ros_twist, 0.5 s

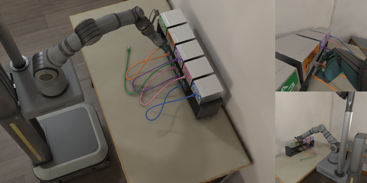R 621 0 945, 59 -3 -81, -3 -100 1, 2, tips 14 29 91, 16 49 93, 5 38 53. Base. Camera 129 -837 2351, 18 41 -89, 94 -35 2

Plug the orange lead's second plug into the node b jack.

twist: {linear: {x: 0.003, y: 0.005, z: 0.004}, angular: {x: 0.01, y: 0.11, z: -0.14}}
gripper: {position: 0.000}
thumb: {thumb_x: 0.000, thumb_y: 0.000, thumb_z: 0.000}
index: {index_x: 0.000, index_y: 0.000, index_z: 0.000}
middle: {middle_x: 0.000, middle_y: 0.000, middle_z: 0.000}
cmd_vel: {linear: {x: 0.000, y: 0.000}, angular: {z: 0.000}}
